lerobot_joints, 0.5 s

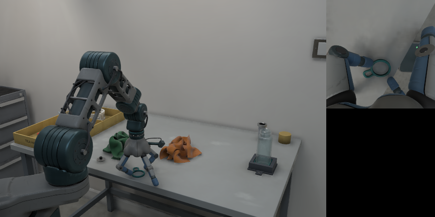R joints 59 -48 40 102 0 38 -148, 539 -216 4, 0 0 -100, -74 67 0, 54, tips 0 -36 135, 124 0 138, 0 36 135, -124 0 138. Torso joints 582. Base. Camera -545 -561 650, 93 20 -31, 21 -98 -2
{"j1.pos": 58.9, "j2.pos": -48.1, "j3.pos": 40.3, "j4.pos": 102.0, "j5.pos": -0.2, "j6.pos": 37.8, "j7.pos": -148.3, "grip.pos": 33, "thumb_x.pos": 0.0, "thumb_y.pos": -36.4, "thumb_z.pos": 134.6, "index_x.pos": 124.0, "index_y.pos": 0.0, "index_z.pos": 138.0, "middle_x.pos": 0.0, "middle_y.pos": 36.3, "middle_z.pos": 134.9, "ring_x.pos": -124.0, "ring_y.pos": 0.0, "ring_z.pos": 138.0, "t1.pos": 582.3, "forward.pos": 0.0, "left.pos": 0.0, "turn_left.pos": 0.0}

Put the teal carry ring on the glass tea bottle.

{"j1.pos": 58.5, "j2.pos": -47.7, "j3.pos": 43.2, "j4.pos": 101.5, "j5.pos": -0.1, "j6.pos": 35.4, "j7.pos": -148.3, "grip.pos": 27, "thumb_x.pos": 0.0, "thumb_y.pos": -31.0, "thumb_z.pos": 127.8, "index_x.pos": 123.9, "index_y.pos": 0.0, "index_z.pos": 138.1, "middle_x.pos": 0.0, "middle_y.pos": 30.8, "middle_z.pos": 127.7, "ring_x.pos": -123.9, "ring_y.pos": 0.0, "ring_z.pos": 138.1, "t1.pos": 582.0, "forward.pos": 0.0, "left.pos": 0.0, "turn_left.pos": 0.0}
